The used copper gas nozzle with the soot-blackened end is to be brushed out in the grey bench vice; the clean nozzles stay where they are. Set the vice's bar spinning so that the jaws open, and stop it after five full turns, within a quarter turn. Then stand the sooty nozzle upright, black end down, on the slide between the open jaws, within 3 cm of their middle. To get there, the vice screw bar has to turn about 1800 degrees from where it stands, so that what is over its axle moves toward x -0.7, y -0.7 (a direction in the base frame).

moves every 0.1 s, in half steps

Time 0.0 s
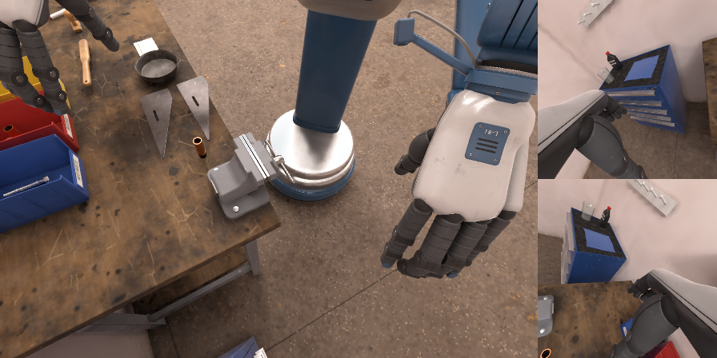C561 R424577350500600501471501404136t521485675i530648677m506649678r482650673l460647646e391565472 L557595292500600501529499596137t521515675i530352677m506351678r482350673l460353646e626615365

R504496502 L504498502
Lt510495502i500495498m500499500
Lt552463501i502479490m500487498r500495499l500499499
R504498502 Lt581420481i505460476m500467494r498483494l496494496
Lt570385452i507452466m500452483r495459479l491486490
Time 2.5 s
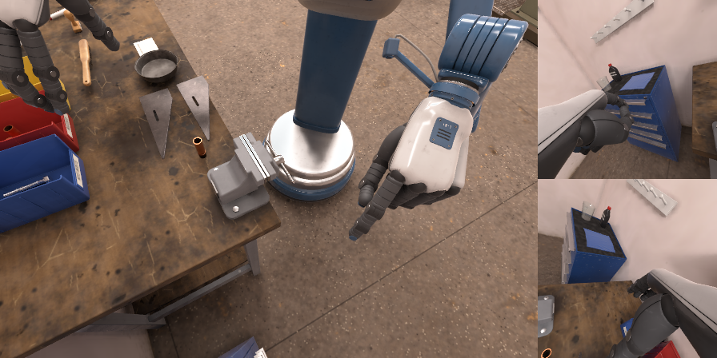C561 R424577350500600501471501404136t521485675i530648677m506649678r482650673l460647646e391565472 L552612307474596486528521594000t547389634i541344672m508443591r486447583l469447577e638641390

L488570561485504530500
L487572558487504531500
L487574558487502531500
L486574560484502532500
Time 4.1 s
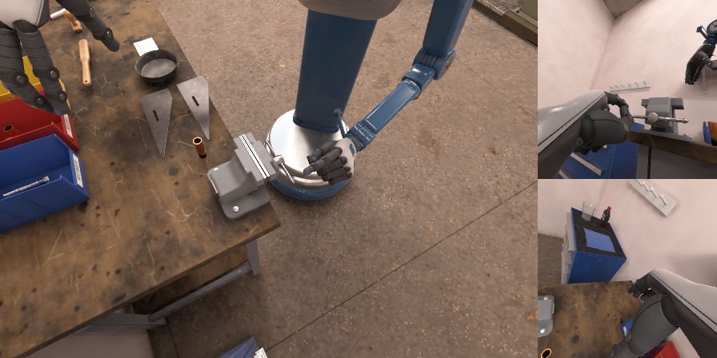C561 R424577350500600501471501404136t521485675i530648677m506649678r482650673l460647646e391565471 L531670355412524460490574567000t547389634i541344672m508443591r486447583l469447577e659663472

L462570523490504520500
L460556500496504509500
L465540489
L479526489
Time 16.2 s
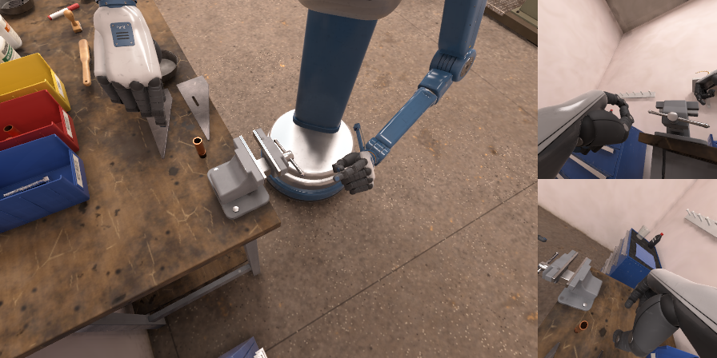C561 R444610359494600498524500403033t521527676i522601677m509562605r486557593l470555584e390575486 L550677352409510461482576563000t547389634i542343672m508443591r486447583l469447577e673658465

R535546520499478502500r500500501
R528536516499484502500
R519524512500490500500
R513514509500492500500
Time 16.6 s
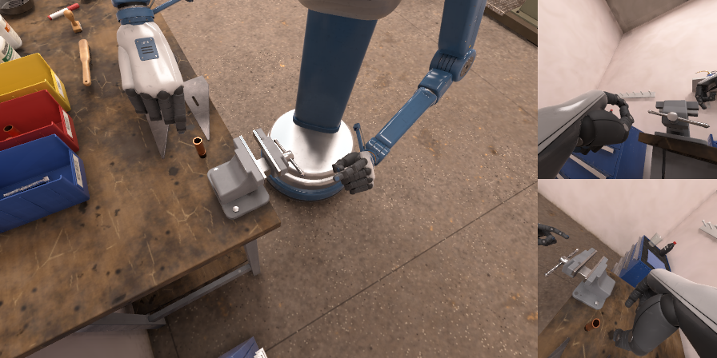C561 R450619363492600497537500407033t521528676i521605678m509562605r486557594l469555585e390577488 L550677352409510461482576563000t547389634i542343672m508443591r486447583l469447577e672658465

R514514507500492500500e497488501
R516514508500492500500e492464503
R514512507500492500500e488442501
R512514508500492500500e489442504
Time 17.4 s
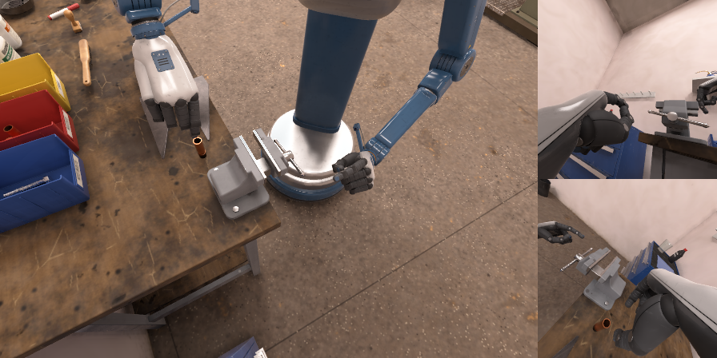C561 R454627365492600496547500412033t521529676i521605678m509562605r486557594l469555585e388560488 L550677352409510461482576563000t547389634i542343672m508443591r486447583l469447577e672658465

R504526504
R501520503
R502508501
hold
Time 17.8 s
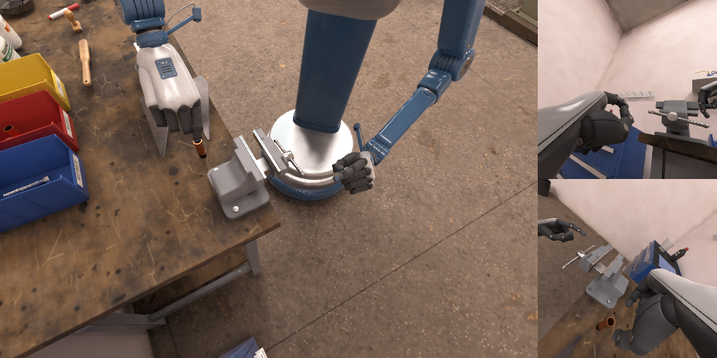C561 R454632366492600496547500412033t521529676i521605678m509562605r486557594l469555585e388560489 L550677352409511461482576563000t547389634i542343672m508443591r486447583l469447577e672659465

hold
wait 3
R504496502
R505496503
hold
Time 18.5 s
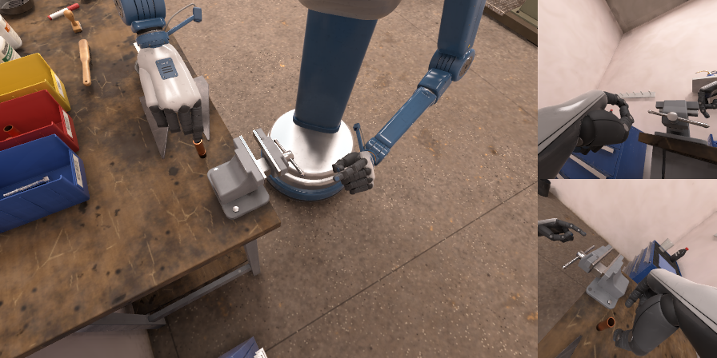C561 R455632366493600496547500412033t521529676i521605678m509562605r486557594l469555585e388560489 L550677352409510461482576563000t547389634i542343672m508443591r486447583l469447577e672659465

hold
hold
R504506502t500503500i500497500
R504516502t500505500i500495500
R504530502
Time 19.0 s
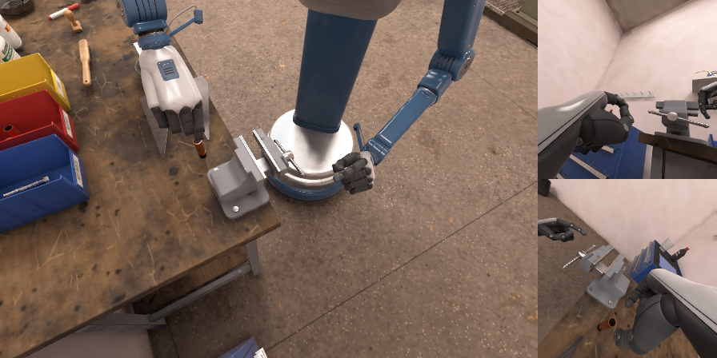C561 R455634366493600496547500412030t521531676i521602678m509562605r486557594l469555585e388561488 L550677352409510461482576563000t547389634i542343672m508443591r486447583l469447577e672659465

R504538500t500504500i500495500
R506546501t500503500i500495500
R505548503t500503500
R504546502r500500499
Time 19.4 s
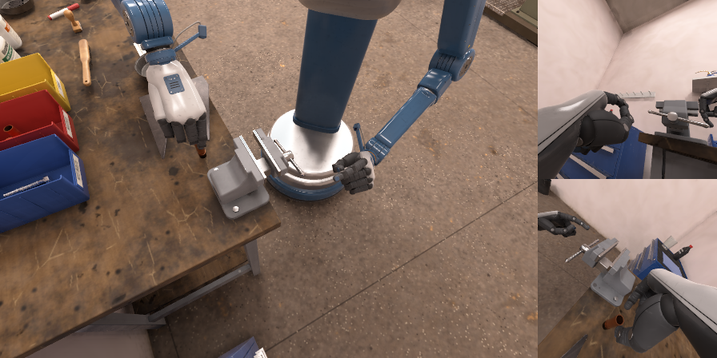C561 R456642366493600496547500412023t521535676i522598678m509562605r486557594l469555585e388564487 L550677352409511461482576563000t547389634i542343672m508443591r486447583l469447577e672659465

R504536502t500506499i500494499m500500497r500501496l501501497
R504526502t500501500i500497500m500500501r500501500l501500500
R502516501t500503500i500496500m500500501r500500501
Rt500502501i500497501
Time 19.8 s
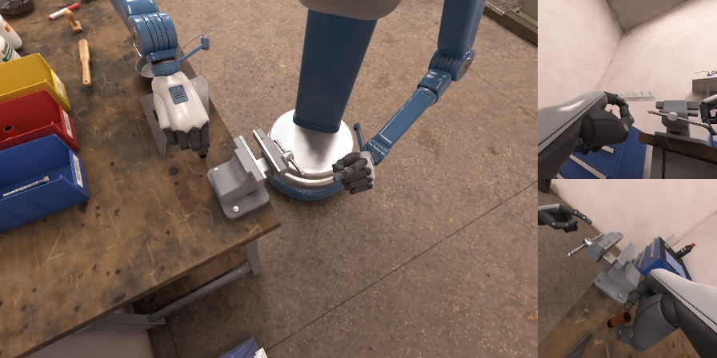C561 R456650366493600496547500412018t521538676i522594678m509561605r486557593l470556584e388566486 L550677352409511461482576563000t547389634i542343672m508443591r486447583l469447577e672659465

R502500501t500503500i500496500
Rt500504500i500495500
Rt500505500i500494500
Ri500495500
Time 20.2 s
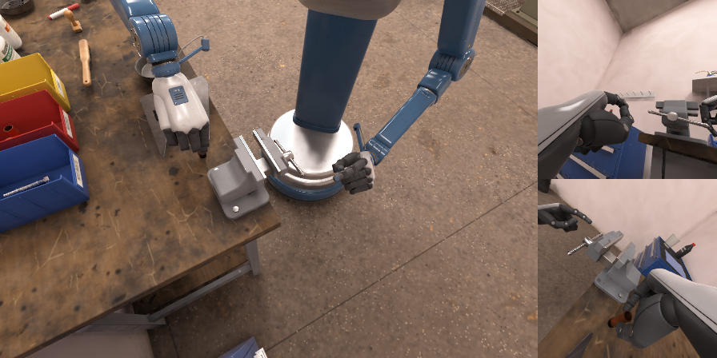C561 R456650366493600496547500412011t522543677i522588678m509562605r486557594l470555584e389566487 L550677352409510461482576563000t547389634i542343672m508443591r486447583l469447577e672659465

Rt500504500i501494500
Rt500502499i500496499
Rt500506498i501493498m500500497r500500498l500500498
Rt501510497i501491496m500499495r500500496l501500496
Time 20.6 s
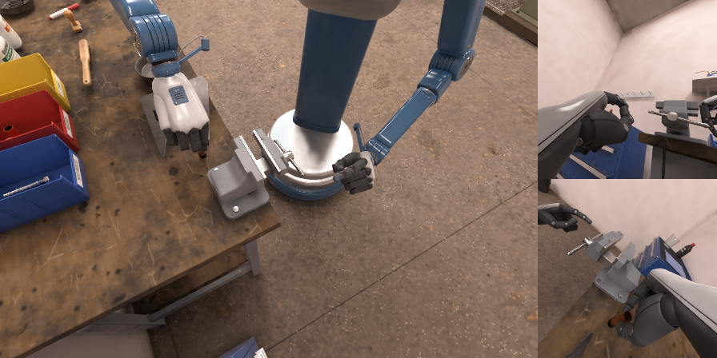C561 R456650366493600496547500412009t522543677i522585678m509562605r486557593l470555584e388566487 L550677352409510461482576563000t547389634i542343672m508443591r486447583l469447577e672659465

Rt501511497r500500496
R504494502t501512497i502490497m500500495r500500496l501501496
R504484502i501490498m500500495r500500496l501501496
R504468502r500500496
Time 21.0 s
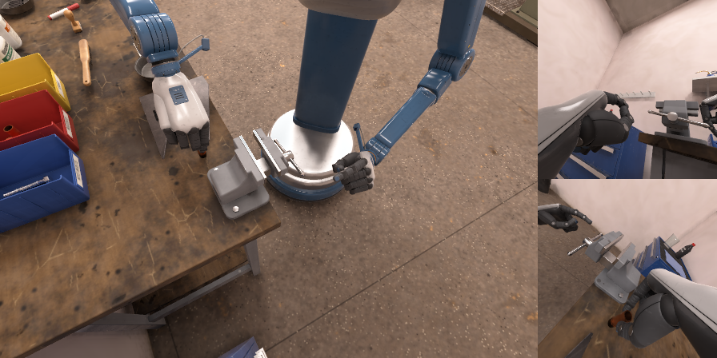C561 R456650366493600496547500412007t522545676i523585678m509562598r486557588l470556579e388566487 L550677352409510461482576563000t547389634i542343672m508443591r486447583l469447577e672659465

R502450501t500507498i501493498m500500496r500501496l500501497
R502434501t500506499i501494498m500500496r500501496l500501497
R504420502t500507499i501493498m500500496l500501497
R505410503t500509498i501492497m500501496r499501497e498466495
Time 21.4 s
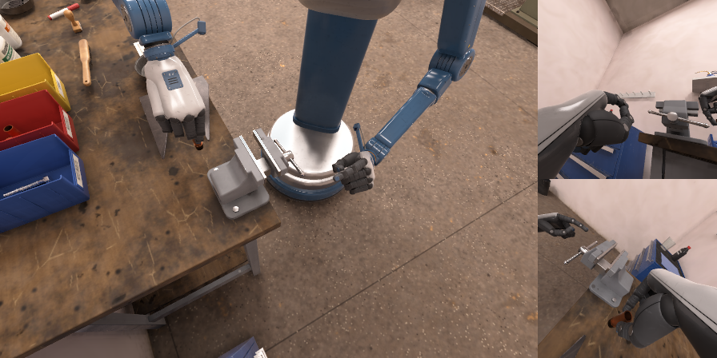C561 R456637366493600495547499412008t522544677i522585678m509562593r487558583l470558575e388563488 L550677352409510461482576563000t547389634i542343672m508443591r486447583l469447577e672659465

R506406501t500510497i501491497l500501498e497470496
R507406499t501511497i502490497m500501497r499502498e499476493
R518418496502498501500m500501498l500501499e500480482
R530432490r500502498l500501499e504484466
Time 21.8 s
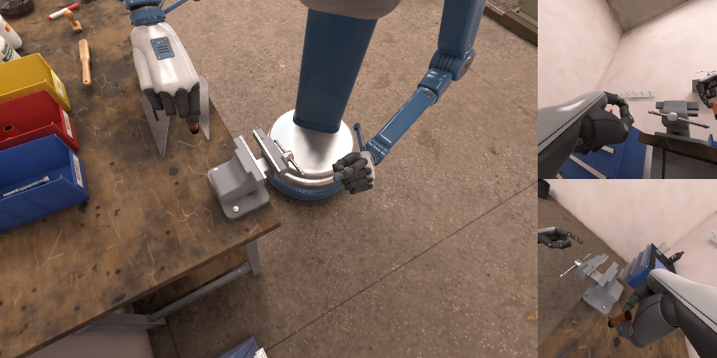C561 R457619365492600495547499412008t521545676i523585678m509563590r486559581l469559573e388557488 L550677352409510461482576563000t547389634i542343672m508443591r486447583l469447577e672658465

R547450483r500502499e505490449 Le501506498
R561464477e510494436
R576482473e513498424
R586488467
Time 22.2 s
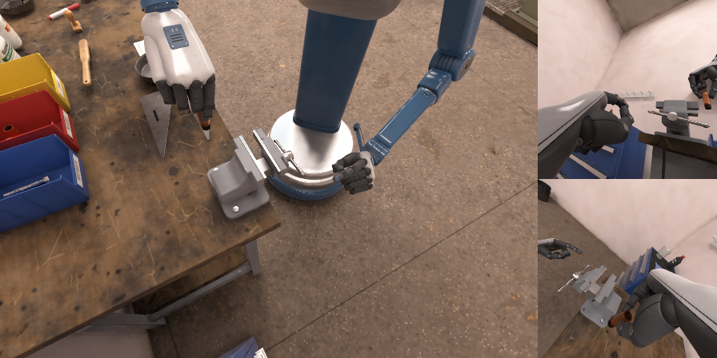C561 R468612361492600496547500412008t521545676i523585678m509564589r486561580l469560572e389555476 L550677352409510461482576563000t547389634i542343672m508443591r486447583l469447577e672659465

R590496467
R589498466
R586500467
R582506470
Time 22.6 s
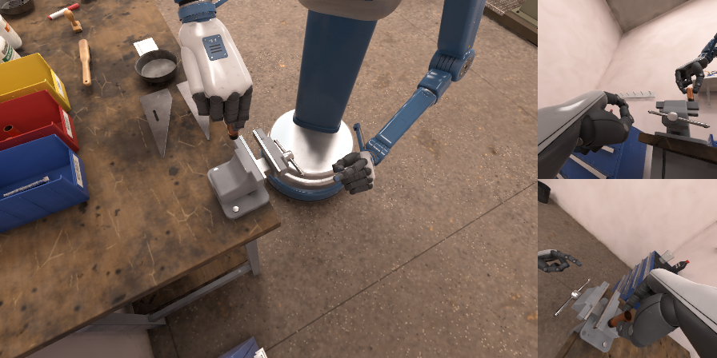C561 R486612353492600496547501412008t521545676i523585678m509564589r486561580l469560572e395556458 L550677352409510461482576563000t547389634i542343672m508443591r486447583l469447577e672659465

R570512477
R556516481
R539516488
R526510493
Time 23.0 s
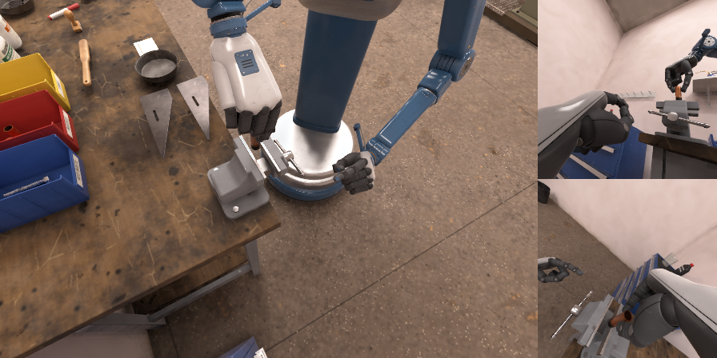C561 R498615349492600497548501412008t521545676i523585678m509564589r486561580l469560572e400559446 L550677352409510461482576563000t547389634i542343672m508443591r486447583l469447577e672659465

R513504497
hold
hold
hold
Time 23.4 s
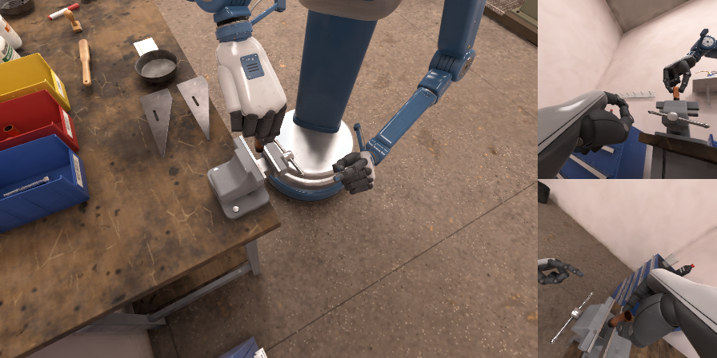C561 R500616348492600496548500412008t521545676i523585678m509564589r486561580l469560572e401559445 L550677352409510461482576563000t547389634i542343672m508443591r486447583l469447577e672659465

hold
hold
R499496502t503510497i501490497
hold
hold
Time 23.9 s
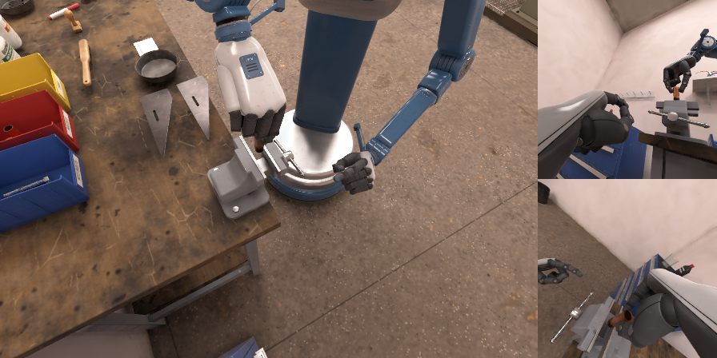C561 R500616348492600496548500412008t523545676i523585678m509564589r486561580l469560572e401559445 L550677352409510461482576563000t547389634i542343672m508443591r486447583l469447577e672659465

R501498503
Rt500510498
hold
R502506501
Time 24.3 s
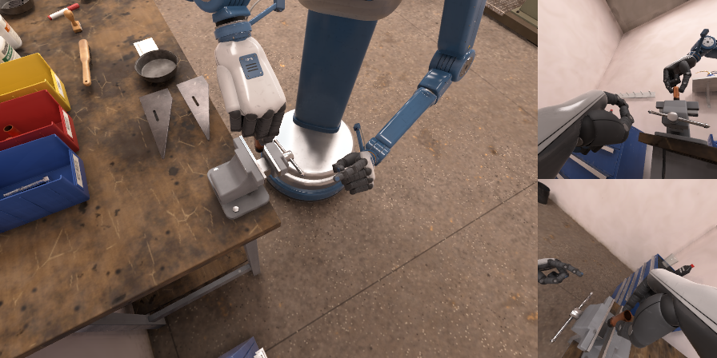C561 R499616348492600496548500412008t523545676i523585678m509564589r486561580l469560572e401559445 L550677352409510461482576563000t547389634i542343672m508443591r486447583l469447577e672659465

R501516498
R500528500
R502536501
R503542504e503516499
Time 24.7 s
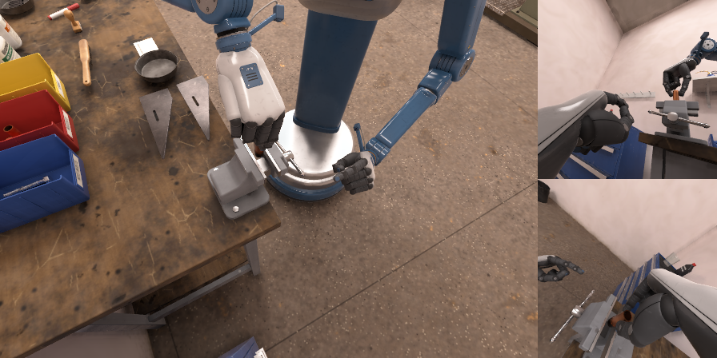C561 R499622347492600496547500412008t523545677i523585678m509564589r486561580l469560572e401562445 L550677352409510461482576563000t547389634i542343672m508443591r486447583l469447577e672659465

R501542503
R501540503
R501538503
R501530503
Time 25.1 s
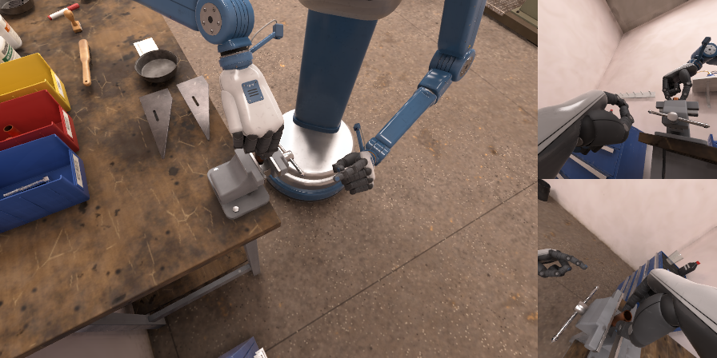C561 R499631348492600496548500412008t523545677i523585678m509564589r486561580l469560572e401566445 L550677352409510461482576563000t547389634i542343672m508443591r486447583l469447577e672659465

R501522503t499510497
R501514503
R502508501
R502502501
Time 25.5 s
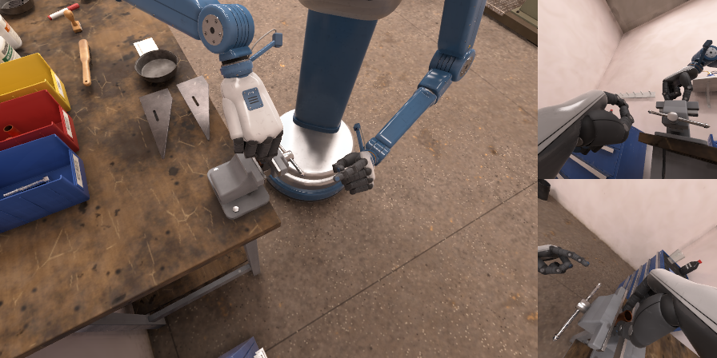C561 R499635348492600496548500412008t522545676i523585678m509564589r486561580l469560572e402568446 L550677352409510461482576563000t547389634i542343672m508443591r486447583l469447577e672659465

hold
hold
R501500503
R501502503
R501504503
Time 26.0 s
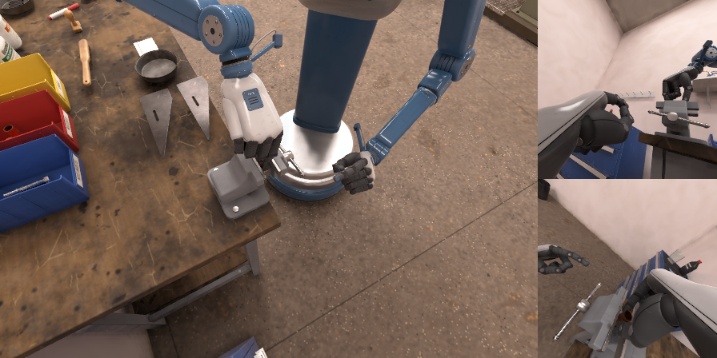C561 R499635348492600496548500412008t522545676i523585678m509564589r486561580l469560572e402568446 L550677352409510461482576563000t547389634i542343672m508443591r486447583l469447577e672659465

R502496501
hold
R502498501
hold
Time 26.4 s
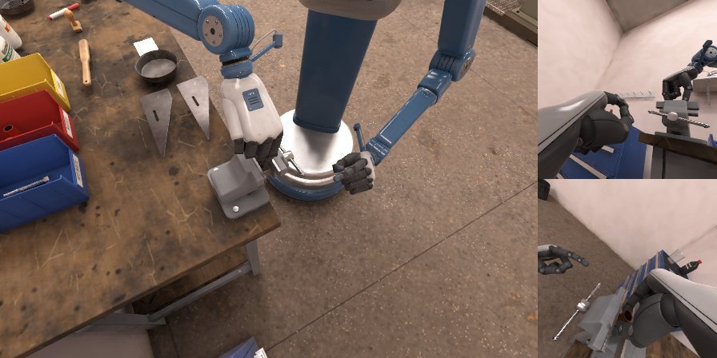C561 R500635347492600496548500412008t522545676i523585678m509564589r486561580l469560572e402568445 L550677352409510461482576563000t547389634i542343672m508443591r486447583l469447577e672659465

hold
hold
Rt500506499i500494499
Rt500501500i500499500
Rt500499500i500501500
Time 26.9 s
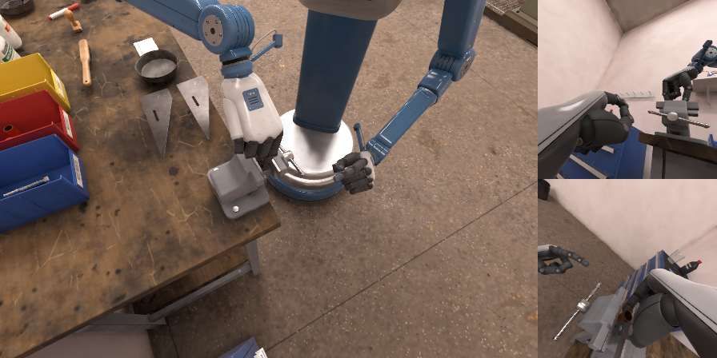C561 R500635348492600496548500412010t522544677i522586679m509564589r486561580l469560572e402568445 L550677352409510461482576563000t547389634i542343672m508443591r486447583l469447577e672659465

hold
Rt500499500
Ri500501500
Rt500496500i499504500
Rt500491500i499509500m500500503r500498505l500500503
Rt500493500m500498510l501497507
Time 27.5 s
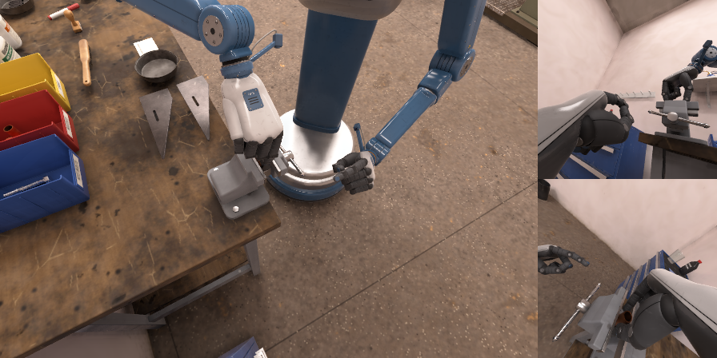C561 R499635348492600496548500412017t522539677i522591678m509564590r486560581l469560573e402568446 L550677352409510461482576563000t547389634i542343672m508443591r486447583l469447577e672659465

Rt500497500m500499507r500496506l500498505
Rt500501500m500497507r500498507l501497507
Rm499498505r500499506l501499506
R501492503m499498505r500501505l501498504
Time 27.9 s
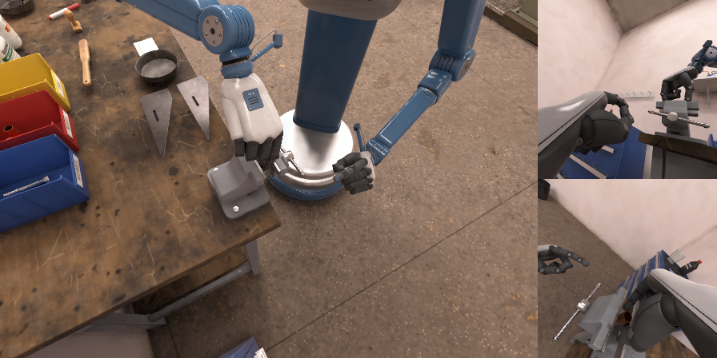C561 R499635348492600496548500412021t522536677i522596679m509560600r486557590l469556582e402568445 L550677352409510461482576563000t547389634i542343672m508443591r486447583l469447577e672659465

R501476503m500500503r500500503l501500502
R501454503m500501502r500500502l500500501
R501434503m500501502
R496424512m500501502r500500501l500500501
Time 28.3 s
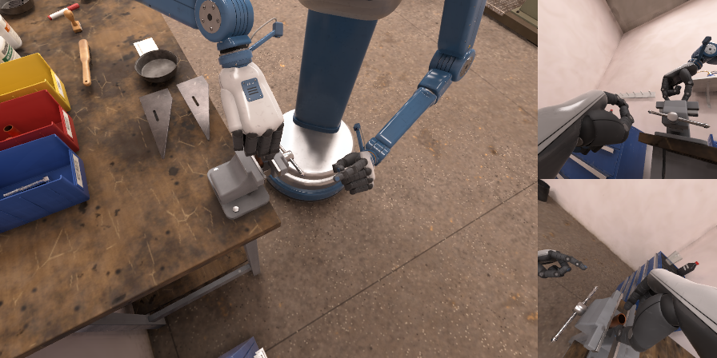C561 R499627348492600495547500412021t522536677i522597679m509560603r486557593l469556584e401564446 L550677352409510461482576563000t547389634i542343672m508443591r486447583l469447577e672659465

R487424530m500501502
R474434552m500502502
R463452573
R456468583
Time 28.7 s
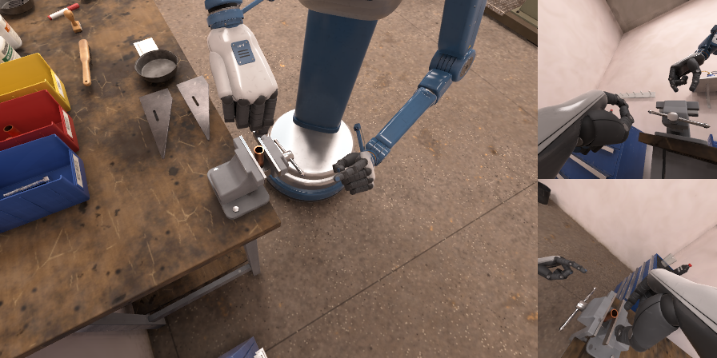C561 R496615355492600495547499412021t522536677i522596679m509561605r486557594l469555585e396558455 L550677352409510461482576563000t547389634i542343672m508443591r486447583l469447577e672659465

R458480580
R466484564
R478490545
R487494530
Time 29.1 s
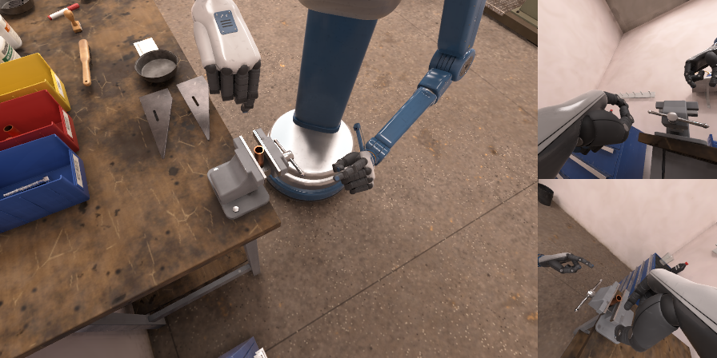C561 R487610370492600494548499412021t522536677i522596679m509562605r486557594l470555585e391556470 L550677352409510461482576563000t547389634i542343672m508443591r486447583l469447577e672659465

hold
hold
hold
hold
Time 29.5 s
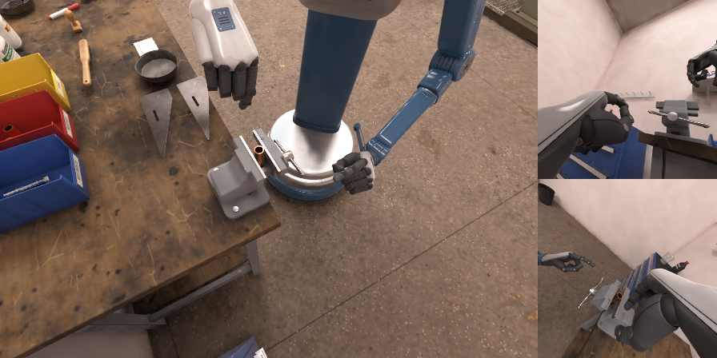C561 R486610372492600496548500412021t522536677i522596679m509562605r486557594l470555585e390556471 L550677352409510461482576563000t547389634i542343672m508443591r486447583l469447577e672659465

hold
R503498504
hold
hold
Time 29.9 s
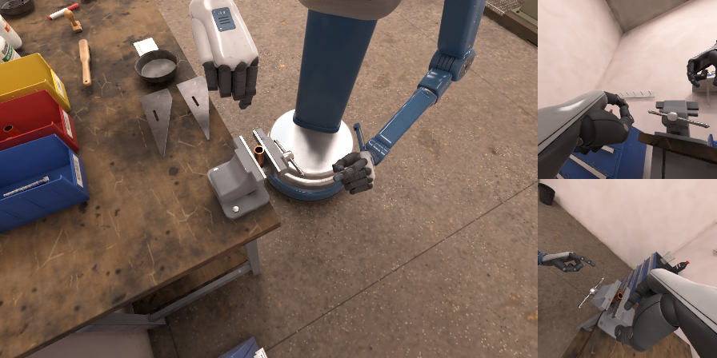C561 R486610372492600496548500412021t522536677i522596679m509562605r486557594l470555585e390556471 L550677352409510461482576563000t547389634i542343672m508443591r486447583l469447577e672659465

hold
hold
hold
hold
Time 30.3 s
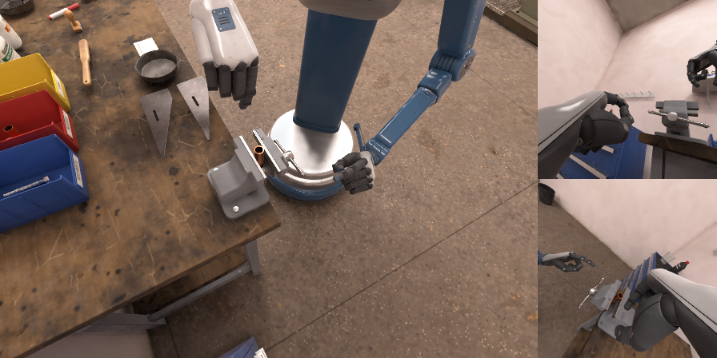C561 R486610372492600496548500412021t522536677i522596679m509562605r486557594l470555585e390556471 L550677352409510461482576563000t547389634i542343672m508443591r486447583l469447577e672659465

done
